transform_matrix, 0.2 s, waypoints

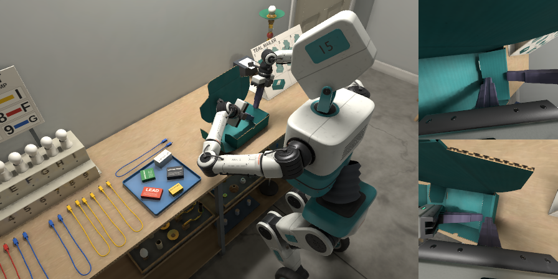R 479 -128 838, 1 29 -96, 0 -96 -29, 0. L 470 -80 792, -1 -74 -67, 0 -67 74, 0. Base. Camera -308 919 1858, 54 -48 -69, -71 -71 -6
right matrix: 1.000 -0.004 0.012 0.479 -0.008 -0.956 0.292 -0.128 0.010 -0.292 -0.956 0.838; gripper: 0.000
left matrix: 1.000 -0.004 -0.011 0.470 -0.011 -0.669 -0.743 -0.080 -0.004 0.743 -0.669 0.792; gripper: 0.000
base: 0.000 0.000 0.000

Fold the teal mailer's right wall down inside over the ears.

right matrix: 1.000 -0.005 0.008 0.479 -0.008 -0.885 0.465 -0.129 0.005 -0.465 -0.885 0.824
left matrix: 1.000 -0.004 -0.010 0.470 -0.010 -0.670 -0.742 -0.106 -0.004 0.742 -0.670 0.778
base: 0.001 0.000 0.000
